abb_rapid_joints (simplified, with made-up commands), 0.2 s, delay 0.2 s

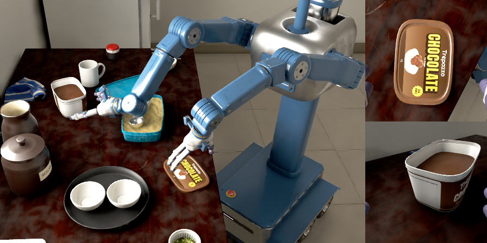R joints 113 8 68 87 63 43, 692 -504 69, 23 -91 -34, -97 -25 0, 126, tips 0 -78 143, 12 77 145, -12 78 145. L joints 118 -16 42 25 -78 -12, 658 -5 95, -11 -28 -95, -94 34 1, 126, tips 0 75 146, 12 -74 147, -12 -74 147. Torso joints 556. Camera 1458 616 1020, -61 -51 -61, -66 75 3
T_ROB_R: MoveAbsJ [113.1,8.1,68.1,86.8,62.8,42.7], v10, fine, tool0;
T_ROB_R: g_MoveTo 126.1;
T_ROB_R: Set_thumb [0.0,-78.4,143.5];
T_ROB_R: Set_index [11.5,76.6,145.0];
T_ROB_R: Set_middle [-11.5,78.0,144.5];
T_ROB_L: MoveAbsJ [117.5,-16.5,41.5,25.3,-77.7,-11.5], v10, fine, tool0;
T_ROB_L: g_MoveTo 126.1;
T_ROB_L: Set_thumb [0.0,75.3,145.5];
T_ROB_L: Set_index [11.5,-74.4,146.6];
T_ROB_L: Set_middle [-11.5,-74.0,146.6];
Set_torso [556.0];

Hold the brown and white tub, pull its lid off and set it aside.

T_ROB_R: MoveAbsJ [117.5,6.0,73.4,88.4,64.1,43.6], v150, fine, tool0;
T_ROB_R: Set_thumb [0.0,-78.5,143.4];
T_ROB_R: Set_index [11.5,76.7,144.9];
T_ROB_R: Set_middle [-11.5,78.2,144.3];
T_ROB_L: MoveAbsJ [117.5,-16.5,41.5,25.3,-77.6,-11.5], v10, fine, tool0;
T_ROB_L: Set_thumb [0.0,75.7,145.5];
T_ROB_L: Set_index [11.5,-74.3,146.6];
